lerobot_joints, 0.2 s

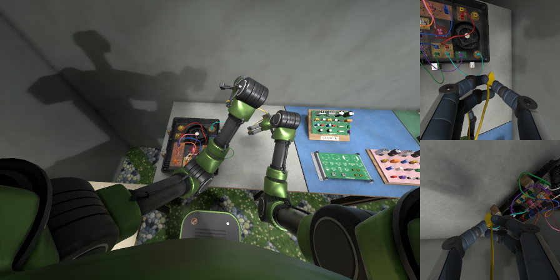R joints 7 10 114 7 -88 -126, 576 -184 153, 18 59 -79, -71 63 31, 0, tips 0 -11 147, 12 10 144, -12 -2 138. L joints -40 34 105 -39 -86 -167, 612 -62 319, 38 21 -90, 92 -12 36, 0, tips 0 10 147, 12 -11 144, -12 2 138. Torso joints 611. Base. Camera 102 3 802, 52 3 -85, 6 -100 0
{"right_j1.pos": 7.0, "right_j2.pos": 9.9, "right_j3.pos": 114.4, "right_j4.pos": 6.9, "right_j5.pos": -88.1, "right_j6.pos": -126.0, "right_grip.pos": 0, "right_thumb_x.pos": 0.0, "right_thumb_y.pos": -10.7, "right_thumb_z.pos": 146.8, "right_index_x.pos": 11.5, "right_index_y.pos": 9.8, "right_index_z.pos": 143.6, "right_middle_x.pos": -11.5, "right_middle_y.pos": -2.4, "right_middle_z.pos": 137.8, "left_j1.pos": -40.1, "left_j2.pos": 34.1, "left_j3.pos": 104.6, "left_j4.pos": -39.4, "left_j5.pos": -85.9, "left_j6.pos": -167.5, "left_grip.pos": 0, "left_thumb_x.pos": 0.0, "left_thumb_y.pos": 9.6, "left_thumb_z.pos": 146.6, "left_index_x.pos": 11.5, "left_index_y.pos": -11.0, "left_index_z.pos": 143.9, "left_middle_x.pos": -11.5, "left_middle_y.pos": 1.5, "left_middle_z.pos": 138.5, "t1.pos": 611.0, "forward.pos": 0.0, "left.pos": 0.0, "turn_left.pos": 0.0}

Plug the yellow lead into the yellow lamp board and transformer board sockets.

{"right_j1.pos": -1.2, "right_j2.pos": 16.8, "right_j3.pos": 113.5, "right_j4.pos": 2.5, "right_j5.pos": -92.7, "right_j6.pos": -121.1, "right_grip.pos": 0, "right_thumb_x.pos": 0.0, "right_thumb_y.pos": 9.8, "right_thumb_z.pos": 137.3, "right_index_x.pos": 11.5, "right_index_y.pos": -13.7, "right_index_z.pos": 130.3, "right_middle_x.pos": -11.5, "right_middle_y.pos": -5.8, "right_middle_z.pos": 136.7, "left_j1.pos": -32.7, "left_j2.pos": 30.8, "left_j3.pos": 112.4, "left_j4.pos": -32.7, "left_j5.pos": -89.7, "left_j6.pos": -166.7, "left_grip.pos": 0, "left_thumb_x.pos": 0.0, "left_thumb_y.pos": -11.2, "left_thumb_z.pos": 136.5, "left_index_x.pos": 11.5, "left_index_y.pos": 13.1, "left_index_z.pos": 130.8, "left_middle_x.pos": -11.5, "left_middle_y.pos": 4.9, "left_middle_z.pos": 135.9, "t1.pos": 611.0, "forward.pos": 0.0, "left.pos": 0.1, "turn_left.pos": 0.0}
